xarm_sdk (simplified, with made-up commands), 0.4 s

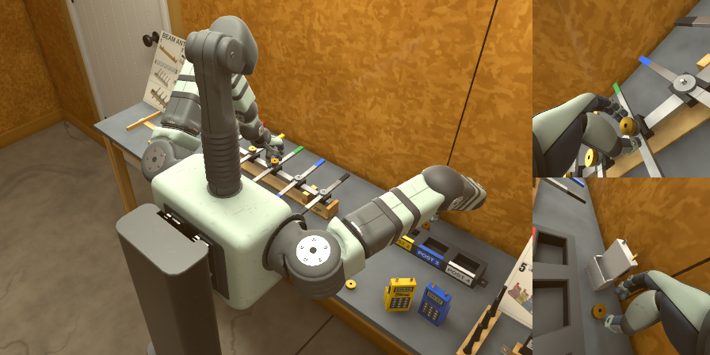R 645 -197 65, -6 8 -99, 76 65 1, 35, tips 12 15 104, 20 63 105, 6 63 105, -9 34 55. L 498 281 88, -1 0 -100, -99 -14 0, 37, tips 13 -14 104, 20 -64 106, 5 -64 105, -9 -34 56. Base. Camera -374 -527 1031, 55 53 -65, 69 -73 -2
right.set_servo_cartesian([644.6, -197.2, 64.5, 179.5, -5.9, 130.6])
right.set_gripper_position(371)
right.move_thumb(12.3, 15.4, 104.0)
right.move_index(19.8, 63.4, 105.1)
right.move_middle(5.7, 63.1, 104.6)
right.move_ring(-8.5, 34.0, 55.5)
left.set_servo_cartesian([498.5, 281.2, 88.4, 179.7, 0.3, -82.1])
left.set_gripper_position(386)
left.move_thumb(13.0, -14.5, 104.4)
left.move_index(19.8, -63.6, 105.5)
left.move_middle(5.3, -63.8, 105.2)
left.move_ring(-8.7, -33.6, 55.5)
base.move(0.0, 0.0, 0.0)

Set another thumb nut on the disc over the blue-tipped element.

right.set_servo_cartesian([646.4, -196.0, 28.7, 179.6, -5.5, 130.1])
right.set_gripper_position(369)
right.move_thumb(12.4, 15.3, 104.0)
right.move_index(19.8, 63.5, 105.1)
right.move_middle(5.7, 63.5, 104.6)
right.move_ring(-8.6, 34.0, 55.6)
left.set_servo_cartesian([499.8, 281.7, 105.4, 179.5, 0.2, -82.4])
left.set_gripper_position(383)
left.move_thumb(13.0, -14.9, 104.8)
left.move_index(19.8, -64.3, 105.5)
left.move_middle(5.3, -64.1, 105.6)
left.move_ring(-8.7, -33.6, 55.6)
base.move(0.0, -0.1, 0.0)
